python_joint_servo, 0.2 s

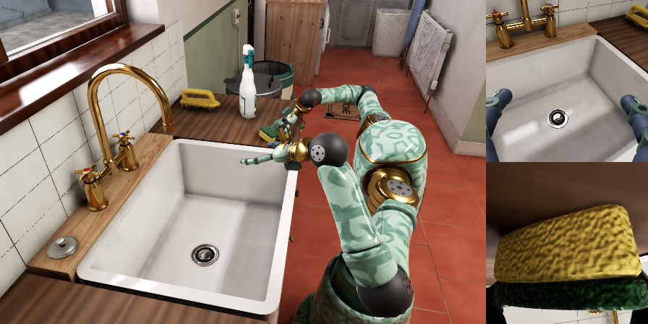R joints 113 93 -92 136 83 -56 -68, 386 -236 911, 64 30 -71, -43 90 0, 46, tips 0 -26 96, 0 31 97. L joints 108 82 -44 121 -76 71 -72, 370 230 1129, 79 -46 -41, -50 -86 0, 76, tips 0 44 97, 0 -43 97. Torso joints 227. Camera 274 828 1523, 17 -80 -57, -98 -21 0
right.servo_j([1.979, 1.617, -1.606, 2.367, 1.441, -0.978, -1.191])
right.gripper.move(0.046)
right.move_thumb(0.000, -0.026, 0.096)
right.move_index(0.000, 0.031, 0.097)
left.servo_j([1.884, 1.437, -0.769, 2.107, -1.329, 1.242, -1.259])
left.gripper.move(0.076)
left.move_thumb(0.000, 0.044, 0.097)
left.move_index(0.000, -0.043, 0.097)
torso.move(0.227)

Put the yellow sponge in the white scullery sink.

right.servo_j([1.972, 1.618, -1.608, 2.258, 1.510, -0.960, -1.323])
right.gripper.move(0.032)
right.move_thumb(0.000, -0.023, 0.096)
right.move_index(0.000, 0.022, 0.096)
left.servo_j([1.887, 1.434, -0.768, 2.104, -1.330, 1.245, -1.259])
left.gripper.move(0.077)
left.move_thumb(0.000, 0.045, 0.096)
left.move_index(0.000, -0.044, 0.097)
